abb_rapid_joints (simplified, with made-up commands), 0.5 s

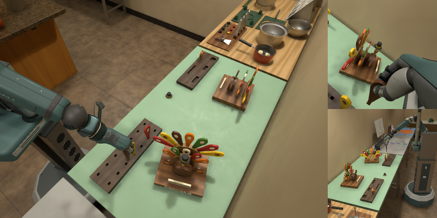R joints -98 29 98 14 21, -52 622 232, -22 4 -97, 15 99 1, 2, tips 16 36 124, 21 54 125, 5 53 126. Torso joints 728. Base. Camera 224 863 920, -57 -19 -80, -33 94 1
MoveAbsJ [-97.9,28.7,97.8,13.9,21.0], v10, fine, tool0;
g_MoveTo 2.5;
Set_thumb [15.5,35.9,123.9];
Set_index [20.7,53.9,125.1];
Set_middle [4.8,53.0,125.5];
Set_torso [728.2];
Set_base [0.0,0.0,0.0];

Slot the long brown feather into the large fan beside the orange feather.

MoveAbsJ [-97.4,35.0,69.5,38.3,3.4], v300, fine, tool0;
g_MoveTo 0.0;
Set_thumb [17.3,54.2,117.1];
Set_index [20.1,42.6,120.3];
Set_middle [4.5,45.7,122.0];
Set_base [0.2,0.0,0.0];
